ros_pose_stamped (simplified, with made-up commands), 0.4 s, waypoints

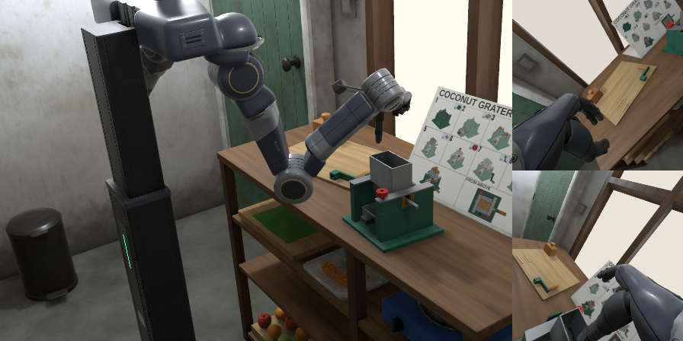R 451 -227 295, 21 35 -91, 74 55 39, 96, tips 15 -12 123, 23 106 124, 6 106 125, -10 40 66, -21 39 60. L 303 333 307, 0 0 -100, -98 20 0, 33, tips 15 -23 124, 23 -71 126, 7 -71 126, -10 -41 66, -21 -39 60. Base. Camera -471 -1397 870, 40 82 -42, 87 -47 -10
right_pose: {position: {x: 0.4513, y: -0.2273, z: 0.2949}, orientation: {x: 0.428, y: 0.879, z: 0.210, w: 0.020}}
right_gripper: {position: 0.0960}
right_thumb: {thumb_x: 0.0151, thumb_y: -0.0123, thumb_z: 0.1230}
right_index: {index_x: 0.0232, index_y: 0.1056, index_z: 0.1243}
right_middle: {middle_x: 0.0061, middle_y: 0.1063, middle_z: 0.1253}
right_ring: {ring_x: -0.0101, ring_y: 0.0397, ring_z: 0.0663}
right_little: {little_x: -0.0210, little_y: 0.0388, little_z: 0.0597}
left_pose: {position: {x: 0.3028, y: 0.3328, z: 0.3069}, orientation: {x: 0.631, y: -0.776, z: 0.003, w: 0.000}}
left_gripper: {position: 0.0329}
left_thumb: {thumb_x: 0.0151, thumb_y: -0.0230, thumb_z: 0.1242}
left_index: {index_x: 0.0235, index_y: -0.0709, index_z: 0.1255}
left_middle: {middle_x: 0.0066, middle_y: -0.0711, middle_z: 0.1257}
left_ring: {ring_x: -0.0098, ring_y: -0.0407, ring_z: 0.0661}
left_little: {little_x: -0.0210, little_y: -0.0394, little_z: 0.0597}
base: {forward: 0.0000, left: 0.0000, turn_left: 0.000}

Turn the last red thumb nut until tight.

right_pose: {position: {x: 0.3854, y: -0.1419, z: 0.2903}, orientation: {x: 0.250, y: 0.940, z: 0.186, w: -0.136}}
right_thumb: {thumb_x: 0.0149, thumb_y: -0.0120, thumb_z: 0.1231}
right_index: {index_x: 0.0226, index_y: 0.1057, index_z: 0.1242}
right_middle: {middle_x: 0.0055, middle_y: 0.1063, middle_z: 0.1253}
right_ring: {ring_x: -0.0103, ring_y: 0.0401, ring_z: 0.0661}
right_little: {little_x: -0.0212, little_y: 0.0390, little_z: 0.0599}
left_pose: {position: {x: 0.3030, y: 0.3328, z: 0.3069}, orientation: {x: 0.631, y: -0.776, z: 0.002, w: 0.000}}
left_gripper: {position: 0.0321}
left_thumb: {thumb_x: 0.0153, thumb_y: -0.0231, thumb_z: 0.1242}
left_middle: {middle_x: 0.0065, middle_y: -0.0705, middle_z: 0.1257}
left_ring: {ring_x: -0.0099, ring_y: -0.0409, ring_z: 0.0655}
left_little: {little_x: -0.0207, little_y: -0.0394, little_z: 0.0598}
